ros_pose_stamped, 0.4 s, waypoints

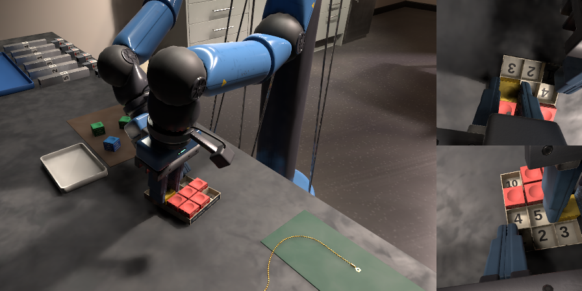R 508 272 24, -14 63 -77, 98 21 0, 0. L 570 312 34, 3 -23 -97, -98 -22 2, 24. Camera 789 715 418, -54 -64 -55, -77 64 0
right_pose: {position: {x: 0.5083, y: 0.2716, z: 0.0239}, orientation: {x: -0.589, y: -0.732, z: -0.214, w: 0.267}}
right_gripper: {position: 0.0000}
left_pose: {position: {x: 0.5701, y: 0.3122, z: 0.0343}, orientation: {x: 0.776, y: -0.620, z: 0.084, w: 0.078}}
left_gripper: {position: 0.0244}

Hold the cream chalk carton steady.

right_pose: {position: {x: 0.5082, y: 0.2715, z: 0.0232}, orientation: {x: -0.590, y: -0.732, z: -0.214, w: 0.266}}
left_pose: {position: {x: 0.5696, y: 0.3115, z: 0.0286}, orientation: {x: 0.776, y: -0.622, z: 0.083, w: 0.068}}
left_gripper: {position: 0.0189}
